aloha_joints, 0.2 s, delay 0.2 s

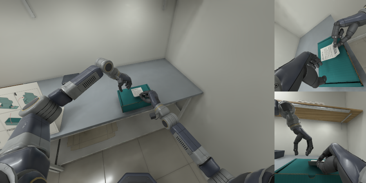R joints 58 25 -88 91 27 1 31, 571 -22 902, 55 70 -46, 70 -8 71, 0, tips 15 41 123, 17 49 125, 6 45 63, -10 43 56, -22 42 51. L joints 27 76 -72 68 74 -67 -15, 617 87 917, 1 10 -99, -63 77 7, 37, tips 15 -21 124, 21 -73 125, 4 -73 126, -13 -73 122, -28 -75 109. Torso joints 532. Base. Camera 115 1 1396, 71 0 -71, 1 -100 0
[0.465, 1.320, -1.262, 1.190, 1.293, -1.178, -0.269, 0.38, 0.015, -0.021, 0.124, 0.021, -0.073, 0.125, 0.004, -0.073, 0.126, -0.013, -0.073, 0.122, -0.028, -0.075, 0.109, 1.015, 0.436, -1.536, 1.595, 0.466, 0.026, 0.534, 0.00, 0.015, 0.041, 0.123, 0.017, 0.049, 0.125, 0.006, 0.045, 0.063, -0.010, 0.043, 0.056, -0.022, 0.042, 0.051, 0.532, 0.000, 0.000, 0.000]

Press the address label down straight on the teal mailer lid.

[0.277, 1.327, -1.250, 1.010, 1.257, -1.123, -0.256, 0.39, 0.015, -0.021, 0.124, 0.021, -0.073, 0.125, 0.004, -0.073, 0.126, -0.013, -0.073, 0.122, -0.028, -0.076, 0.109, 1.017, 0.437, -1.537, 1.597, 0.466, 0.025, 0.534, 0.00, 0.023, 0.068, 0.111, 0.024, 0.020, 0.107, 0.006, 0.044, 0.063, -0.010, 0.043, 0.056, -0.021, 0.042, 0.051, 0.532, 0.000, 0.000, 0.000]
